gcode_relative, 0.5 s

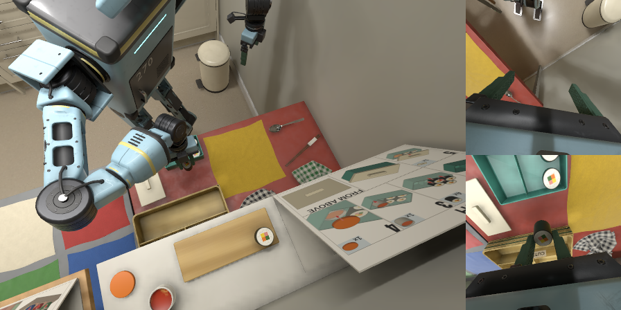R 346 -246 152, 19 -17 -97, 67 74 0, 35. L 358 267 232, 0 -1 -100, 1 100 -1, 110. Base. Camera 578 -406 964, -11 31 -94, 90 44 4

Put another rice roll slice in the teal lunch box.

T1 G91 G1 X-44.2 Y36.5 Z-38.4 A0.1 B0.3 C-0.3 S33.2
